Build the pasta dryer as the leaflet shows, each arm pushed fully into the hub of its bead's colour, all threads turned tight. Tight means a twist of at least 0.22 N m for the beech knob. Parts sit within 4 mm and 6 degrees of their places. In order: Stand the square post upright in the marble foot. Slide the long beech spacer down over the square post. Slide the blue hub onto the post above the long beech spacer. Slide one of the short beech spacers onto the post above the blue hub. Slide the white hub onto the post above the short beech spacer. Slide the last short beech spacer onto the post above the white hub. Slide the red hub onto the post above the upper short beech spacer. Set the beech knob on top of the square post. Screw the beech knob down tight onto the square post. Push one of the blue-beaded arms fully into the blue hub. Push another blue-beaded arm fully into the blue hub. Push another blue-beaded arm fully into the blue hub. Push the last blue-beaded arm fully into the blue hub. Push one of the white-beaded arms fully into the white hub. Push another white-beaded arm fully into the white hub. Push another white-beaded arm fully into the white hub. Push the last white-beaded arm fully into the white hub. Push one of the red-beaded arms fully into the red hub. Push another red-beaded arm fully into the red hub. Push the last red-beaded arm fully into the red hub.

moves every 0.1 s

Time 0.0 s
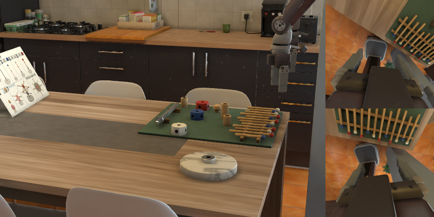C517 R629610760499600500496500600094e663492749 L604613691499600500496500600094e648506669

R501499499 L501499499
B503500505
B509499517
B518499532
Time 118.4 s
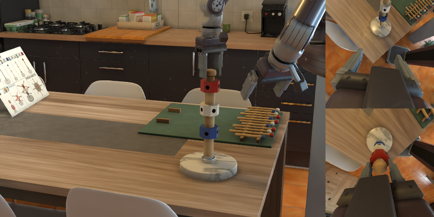C517 R537592651500600499580501560049e586490672 L565588578479579558594500534094e618494572

R501499500500445500500
R501499501500446500500
R501500501500446500500
R501500501500446500500
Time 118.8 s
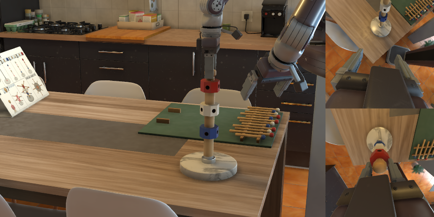C517 R537592651500600499513501599049e586490672 L565588578479579558594500534094e618494572

R501499501500445500500
R501499501500445500500
R501499501500445501500
R501499501500446501500
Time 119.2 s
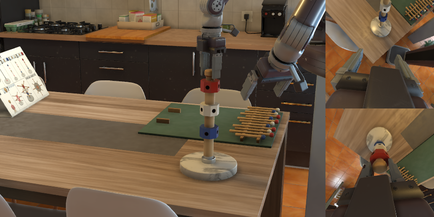C517 R537592651499600499436500577049e587490672 L565588578479579558594500534094e618494572

R501499501500446500500
R501499500500445500500
R501499500500445500500
R501499501500445500500
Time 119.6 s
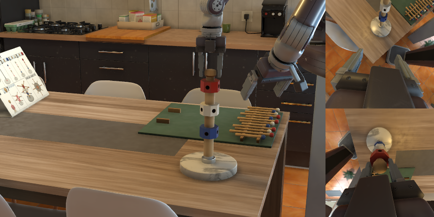C517 R537592651499600499400499508049e587490672 L565588578479579558594500534094e618494572

R501500501500446500500
R501500501500446500500
R501499501500446501500
R501499501500446501500
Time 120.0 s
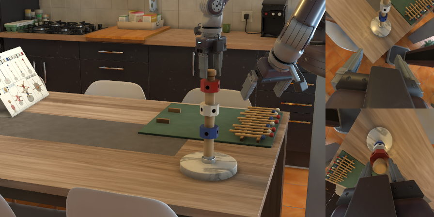C517 R537592651499600499425499434049e587490672 L565588578479579558594500534094e618494572

R501499501500445500500
R501499501500446500500
R500499501500449500500
R501499500500468500500
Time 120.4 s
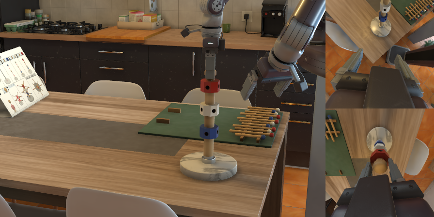C517 R537592651500600499494499400049e586490672 L565588578479579558594500534094e618494572

R501499500500488500500
hold
R501499501500500500460
R501499501500501500460
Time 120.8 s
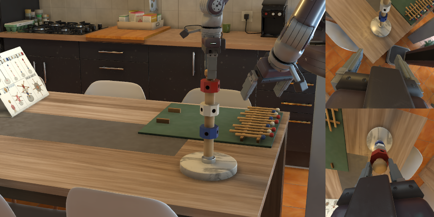C517 R537592651500600500505500400044e586490672 L565588578479579558594500534094e618494572

R501499501499501501460
R501499501499500501490
R501499501500504500490
R501499500500523500490
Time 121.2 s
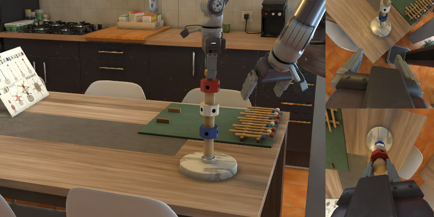C517 R537592651499600499503499400038e587490672 L565588578479579558594500534094e618494572

R501499501500543500500
R501499501500552500500
R501500501499554500500
R501500501500554500500
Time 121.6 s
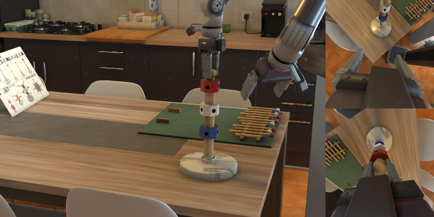C517 R537592651499600500437499422038e587490672 L565588578479579558594500534094e618494572

R501500501500554500500
R501500501500555500500
R501500501499555500500
R501500501499554500500
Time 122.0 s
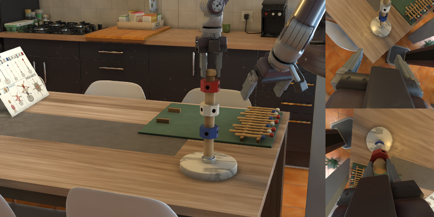C517 R537592651499600499400499492038e587490672 L565588578479579558594500534094e618494572

R500500501500554500500
R500500501500555500500
R501500501500554500500
R501500501500555500500
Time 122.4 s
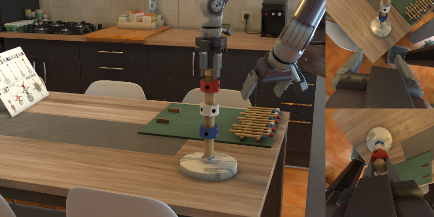C517 R537592651499600499425500566038e586490672 L565588578479579558594500534094e618494572

R501500501500554500500
R501500501500555500500
R501500501500555500500
R501500501500555500500
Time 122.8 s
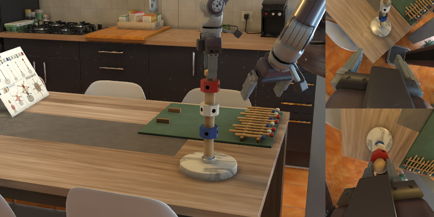C517 R537592651499600499495501600038e586490672 L565588578479579558594500534094e618494572

R501500501500554500500
R501500501500554500500
R501500501500555500500
R501500501500555500500
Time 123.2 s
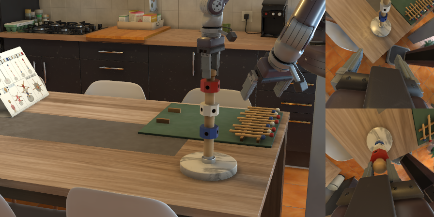C517 R537592651499600499569501573038e586490672 L565588578479579558594500534094e618494572

R501500501500555500500
R501500501500554500500
R501500501500554500500
R501500501500555500500
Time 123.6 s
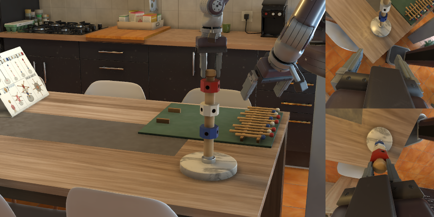C517 R537592651499600499600501501038e586490672 L565588578479579558594500534094e618494572

R501500501500555500500
R501500501500554500500
R501500501500551500500
R501500501500533500500
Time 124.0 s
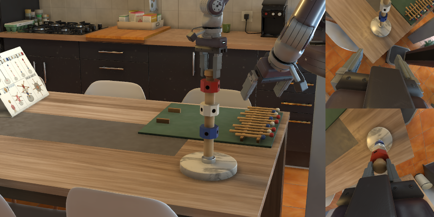C517 R537592651499600499571500430038e586490672 L565588578479579558594500534094e618494572

hold
hold
hold
R501500501500500500511
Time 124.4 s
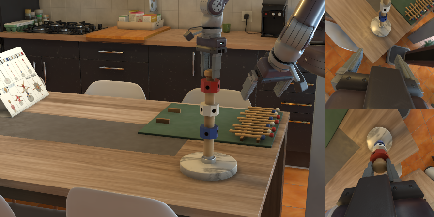C517 R537592651499600499563500422038e586490672 L565588578479579558594500534094e618494572

hold
hold
hold
R500498500500488500500
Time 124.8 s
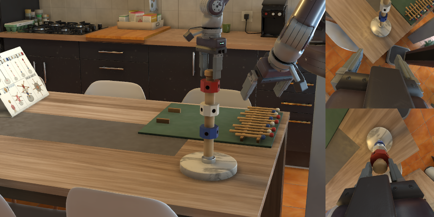C517 R537593651500600500564500423049e586490672 L565588578479579558594500534094e618494572

R501498500500467500500
R501499501500451500500
R501500501500446500500
R501500501499446500500
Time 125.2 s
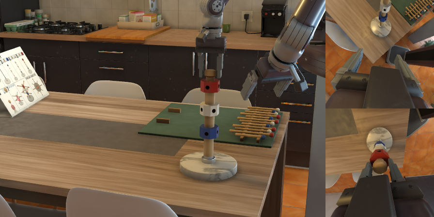C517 R537593651500600500598500483049e586490672 L565588578479579558594500534094e618494572

R501499501499446500500
R501499501500445500500
R501499501500446500500
R501499500500445500500
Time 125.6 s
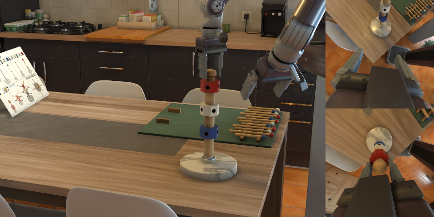C517 R537593651500600499581501559049e586490672 L565588578479579558594500534094e618494572

R500499500500446500500
R501499501500446500500
R501499501500446500500
R501499501500445500500
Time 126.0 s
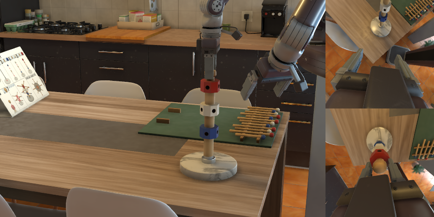C517 R537592651500600500513501599049e586490672 L565588578479579558594500534094e618494572

R501499501500446500500
R501500501500446500500
R501500501500446500500
R501499501500446500500
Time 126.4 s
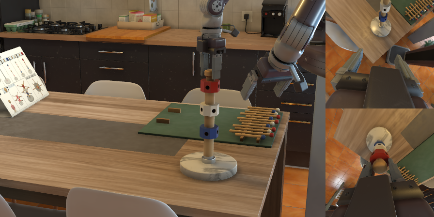C517 R537593651500600500438500578049e586490672 L565588578479579558594500534094e618494572

R501499501500446500500
R501499500500446500500
R501499500500446500500
R501499501500458500500
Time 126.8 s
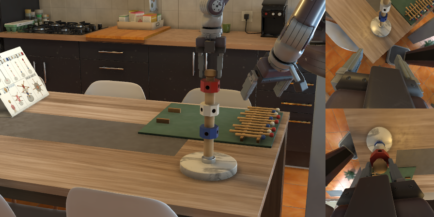C517 R537593651500600500401500512049e586490672 L565588578479579558594500534094e618494572

R501499501499479500500
R501499501499494500500
hold
R501500501500500501460
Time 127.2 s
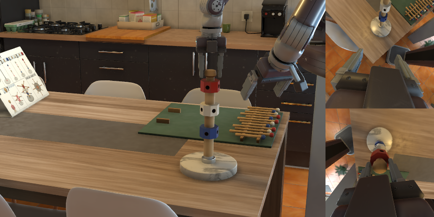C517 R537592651500600499400500501049e586490672 L565588578479579558594500534094e618494572

R501500501500501501460
R501499501500501500460
R501499501500500500490
R501499501500512500490
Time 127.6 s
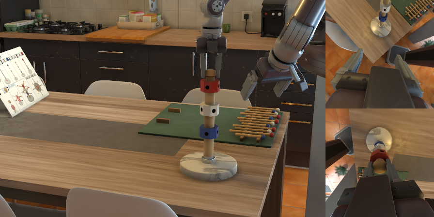C517 R537593651499600499400499503038e587490672 L565588578479579558594500534094e618494572

R501499501500533500490
R501499501500549500500
R501499500500554500500
R501499500500554499500
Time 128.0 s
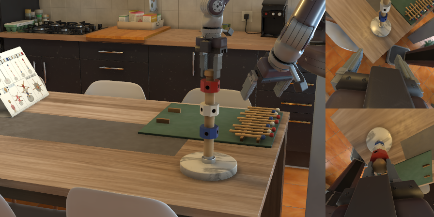C517 R537593651499600499426500567038e587490672 L565588578479579558594500534094e618494572

R501499501500554499500
R501499501500554500500
R501499501500555500500
R501499501500555500500e497498499 Le499502500
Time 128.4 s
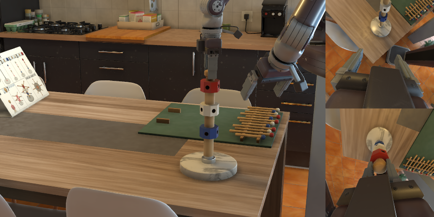C517 R537593651499600500496500600038e586490672 L565588578479579558594500534094e618494572

R501499501499554500500
R501499501499554500500
R501499501500554500500
R500499500500555500500
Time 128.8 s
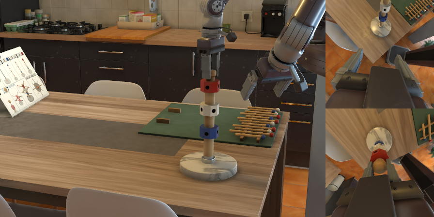C517 R537593651500600500569501572038e586490672 L565588578479579558594500534094e618494572

R501499501500555500500
R501499501500554500500
R501499501500555500500
R501499501500555500500
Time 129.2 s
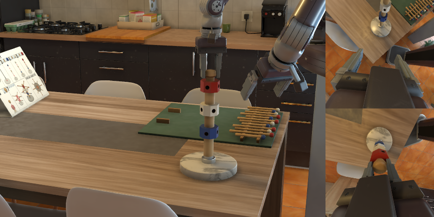C517 R537593651500600500600500501039e586490672 L565588578479579558594500534094e618494572

R501499501500556501500
R501499501500556501500
R501499501500556500500
R501499501500544500500
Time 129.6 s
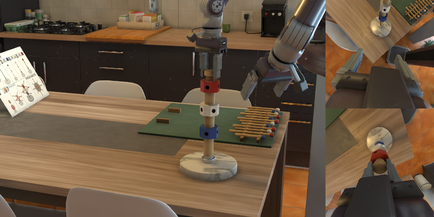C517 R537593651500600499572500431039e586490672 L565588578479579558594500534094e618494572

R500499500500523500500
hold
R501499501
hold
R501499501500500500500
R501499501500496500500
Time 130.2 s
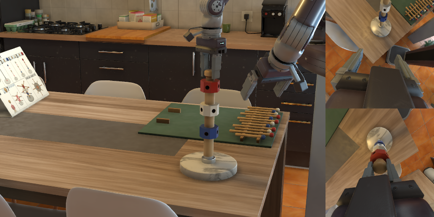C517 R537593651500600500565500424038e586490672 L565588578479579558594500534094e618494572

R501499501500494500500
hold
R501499500500498500517
hold
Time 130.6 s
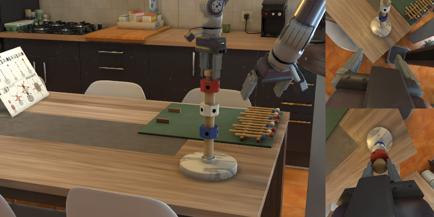C517 R537593651500600500569500427054e586490672 L565588578479579558594500534094e618494572

R501500501
hold
R501492501
R501480501
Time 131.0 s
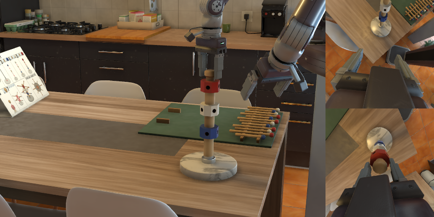C517 R537592651500600500569500428055e586489672 L565588578479579558594500534094e618494572

R507478509499496500500
R517488523499487500500
R524504536500480499500
R526520544500476499500
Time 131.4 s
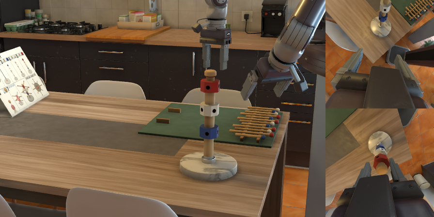C517 R543587659500600499580499440055e592484677 L565588578479579558594500534094e618494572

R521522537500480499500
R511512518
R504503504501497500500
R505506509501495500471
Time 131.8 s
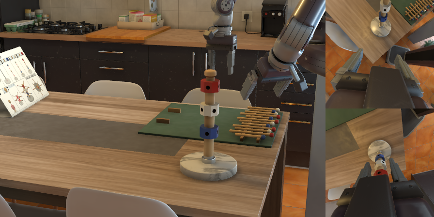C517 R548594668501600499590499456055e592484681 L565588578479579558594500534094e618494572

R515520527500485500500
R523531542500477500500
R525535547500474501500
R525536546500474501500
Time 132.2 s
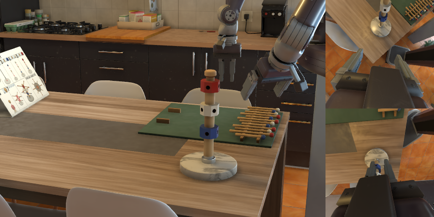C517 R556605683500600499599499483026e590487687 L565588578479579558594500534094e618494572

R526536546500474501500
R527535545501474502500
R528536544501474503500
R529536544502474502500
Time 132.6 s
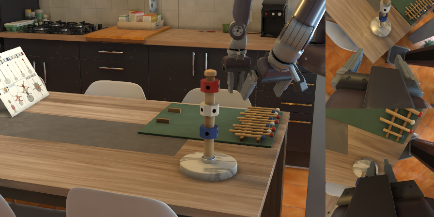C517 R567621702498600499598502522026e585496700 L565588578479579558594500534094e618494572

R529535544503474502500
R530535543503473503500
R530534544504473503500
R530533545506473503500
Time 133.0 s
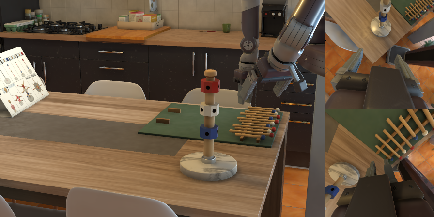C517 R579636720495600502582503557026e589509716 L565588578479579558594500534094e618494572

R531534544507474502500
R530533543508475502500
R528531541508475503500
R525526537506478504500
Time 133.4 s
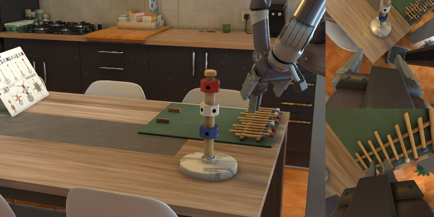C517 R592651739489599508554499584026e598524735 L565588579479579558594500534094e618494572

R521520530503482504500
R515515523502486504500
R509510516501490504500
R506505510500494503500
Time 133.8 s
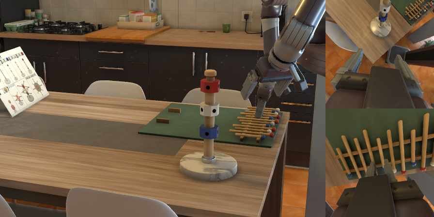C517 R599658749481598508534499594026e609532746 L565588579479579558594500534094e618494572

R503502504
hold
hold
R501499500
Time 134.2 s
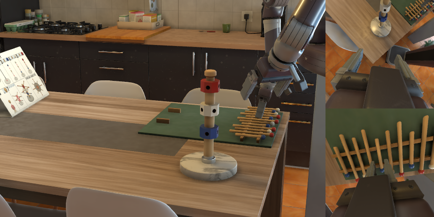C517 R599659750480598507532500595026e611533748 L565588579479579558594500534094e618494572

Re488501522
Re488501522
Re488502522
Re488502522
Re488502522
Re488502522
R501499499
R501499498
Re487502521
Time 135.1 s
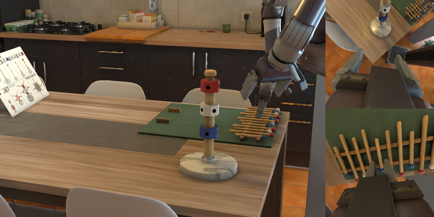C517 R599658750480598507532500595026e611533747 L565588579479579558594500534094e618494572

Re488503522
Re488502522
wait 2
R498509501
R496517502
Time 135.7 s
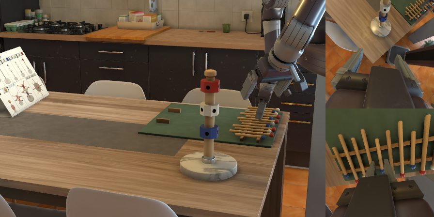C517 R599661750480598507532500595026e610534748 L565588578479579558594500534094e618494572

R496520503
R496519502
R497517501
R498513501501500500474
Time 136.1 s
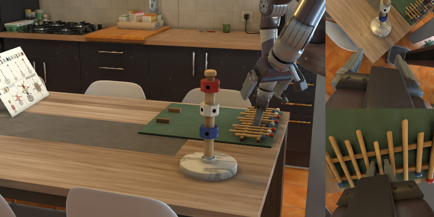C517 R597669751480598507532500595026e608543748 L565588579479579558594500534094e618494572

R499507500
hold
hold
R500498500
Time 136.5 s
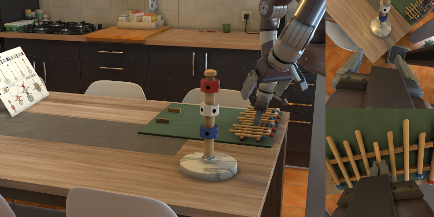C517 R597670751480598508532499595011e608545748 L565588578479579558594500534094e618494572

R500489499
R499478494498500501500
R493474477494500502500
R486476459489500503500
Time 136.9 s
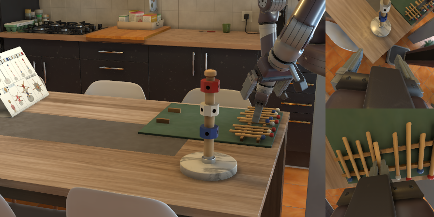C517 R594662745478598503533505594011e606537747 L565588579479579558594500534094e618494572

R482482447486501504500
R481487440484500506500
R481490437483500506500
R483491437483500506500
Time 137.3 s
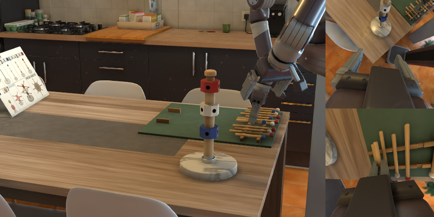C517 R585657720472594482532527591011e595534743 L565588579479579558594500534094e618494572

R484490437483500507500
R485490437483501507500
R485489437483501507500
R485488436482500507500
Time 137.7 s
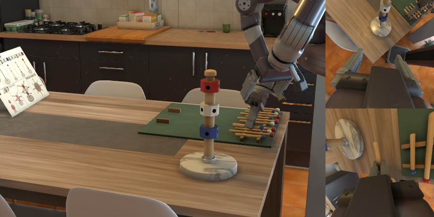C517 R578653694463585462530550582011e582538731 L565588578479579558594500534094e618494572

R487488437482500507500
R487488437481500507500
R487487438481500507500
R487485438480500507500
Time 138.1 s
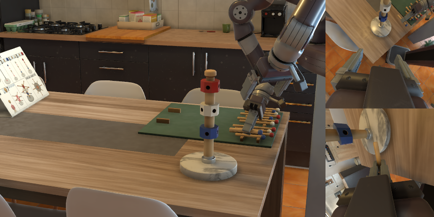C517 R571648667456568442524571566011e572545712 L565588578479579558594500534094e618494572

R488485438480499507500
R488485441480499507500
R488486449482500506500
R488488460485500505500
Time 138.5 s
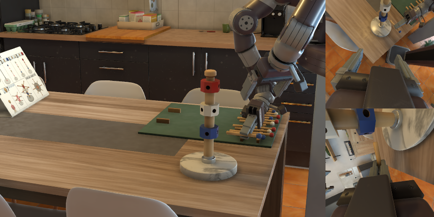C517 R565643644451547426516588545011e569551687 L565588578479579558594500534094e618494572

R486492478491500504500
R486496494496500502500
R490497500498500501500
hold
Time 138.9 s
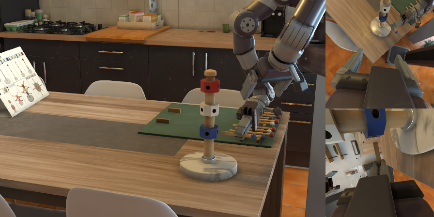C517 R560641641450541424514591540011e569552683 L565588578479579558594500534094e618494572

hold
hold
hold
R497500503
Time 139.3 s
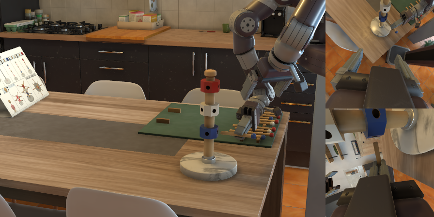C517 R560641641450541424514591540011e569552683 L565588578479579558594500534094e618494572

R493500504500499500500
R491499504
R491499504
R492499504
